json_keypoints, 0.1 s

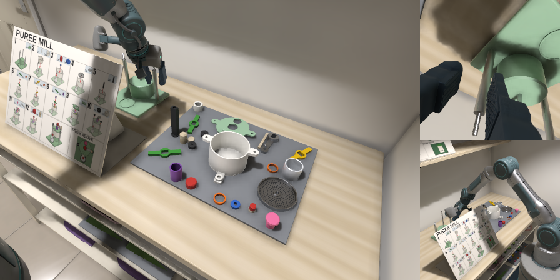R 735 50 117, 43 19 -88, -41 91 0, 32. Base. Camera 194 -509 546, 64 36 -68, 54 -84 6
{"arm": {"points": [683.5, 27.1, 223.1, 746.0, 26.4, 117.4, 724.5, 73.7, 117.1]}, "base": [0.0, 0.0, 0.000]}

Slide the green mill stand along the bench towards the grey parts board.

{"arm": {"points": [688.6, 47.4, 223.0, 750.9, 44.4, 117.2, 731.1, 92.5, 116.9]}, "base": [0.0, -0.2, 0.000]}
